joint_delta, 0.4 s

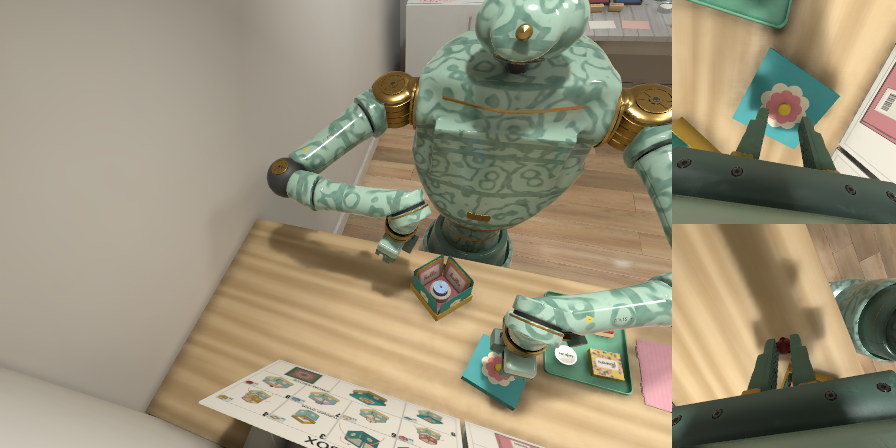R joints 85 44 -86 133 129 -133 61, 345 -194 104, -4 -21 -98, -97 22 -1, 15. L joints 85 24 -83 90 112 -110 13, 519 91 77, 1 0 -100, 100 4 1, 36. Torso joints 282. Base. Camera 804 -59 859, -54 -31 -78, -33 93 -14

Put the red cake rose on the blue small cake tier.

R549312491405554479510496 L500501500501500500500500 B500500500
